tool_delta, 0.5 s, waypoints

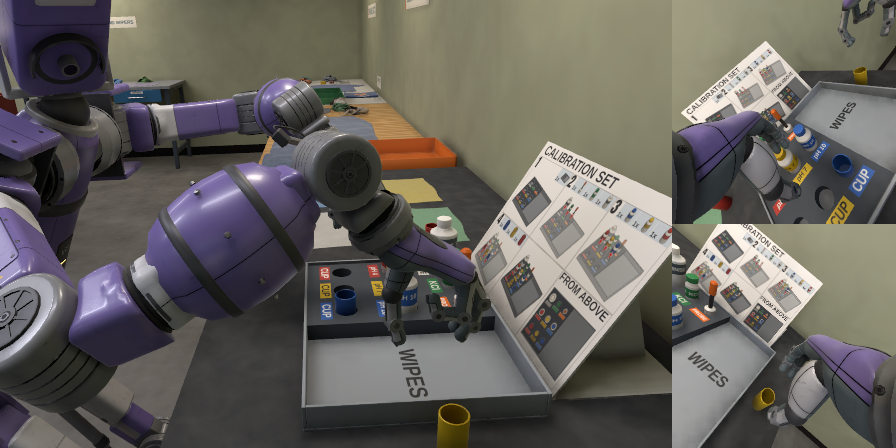R 94 312 482, -1 100 0, 98 1 20, 54, tips 15 12 124, 24 81 125, 6 81 126, -10 40 66. L 26 314 826, 1 100 -2, -95 1 32, 53, tips 15 -13 124, 24 -81 126, 6 -81 125, -10 -40 66. Base. Camera 480, -1 36 93, 100 3 0

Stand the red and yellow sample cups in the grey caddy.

R487524544500500501501t500500500i500500500m500500500r500500500 L320467509499499480500t500500500i500500500m500500500r500500500 B500500500
